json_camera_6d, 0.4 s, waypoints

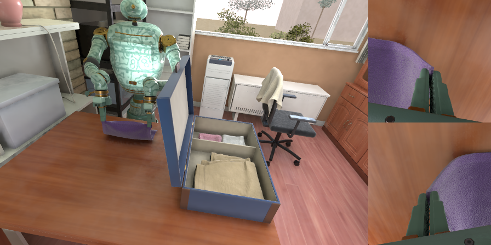R -433 -19 1036, -2 98 21, 3 -21 98, 4. L -187 12 1043, -7 97 22, -1 21 -98, 4. Base. Camera 709, 9 -85 -52
{"right": {"position": [-0.433, -0.019, 1.036], "rotation": [-0.999, -0.029, 0.020, 0.026, -0.214, 0.976], "gripper": 0.004}, "left": {"position": [-0.187, 0.012, 1.043], "rotation": [0.997, 0.071, 0.006, -0.010, 0.215, -0.977], "gripper": 0.004}, "base": [0.000, 0.000, 0.000]}

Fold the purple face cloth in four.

{"right": {"position": [-0.436, 0.000, 1.009], "rotation": [-0.999, -0.031, 0.018, 0.024, -0.189, 0.982], "gripper": 0.001}, "left": {"position": [-0.190, 0.031, 1.017], "rotation": [0.998, 0.065, 0.012, -0.002, 0.200, -0.980], "gripper": 0.002}, "base": [0.000, 0.000, 0.000]}
